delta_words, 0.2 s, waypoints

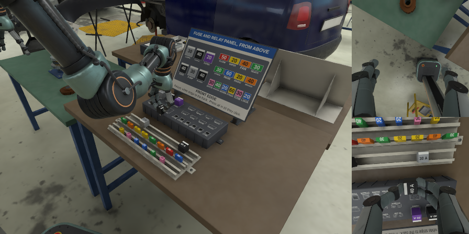R -51 482 728, -4 100 3, -72 -5 69, 21, tips 0 -19 144, 12 19 146, -12 19 146. L -728 358 994, 0 100 0, 96 0 -29, 126, tips 0 75 145, 12 -74 147, -12 -74 147. Base. Camera 1442, 1 59 81, 100 -1 0

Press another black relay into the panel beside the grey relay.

R left 10 away 20 ccw 23 close 14t500531484i500476490m500474488 L right 0 tipaway 0 B500500500
